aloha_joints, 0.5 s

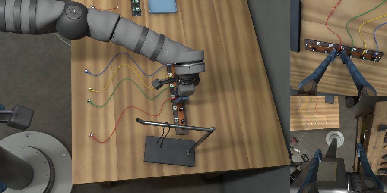R joints 127 31 -76 108 -100 138 -156, 327 -94 496, 0 0 -100, 21 -98 0, 124. L joints 80 10 -96 27 -115 89 -1, 737 205 36, 7 -1 -100, -12 99 -1, 12. Camera 549 -206 1022, 6 38 -92, 100 2 7
[1.402, 0.177, -1.668, 0.479, -2.005, 1.549, -0.020, 0.10, 2.220, 0.539, -1.318, 1.889, -1.740, 2.416, -2.727, 1.00]

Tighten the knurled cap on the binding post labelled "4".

[1.418, 0.181, -1.735, 0.495, -1.938, 1.524, -1.145, 0.06, 2.220, 0.539, -1.318, 1.889, -1.740, 2.416, -2.726, 1.00]
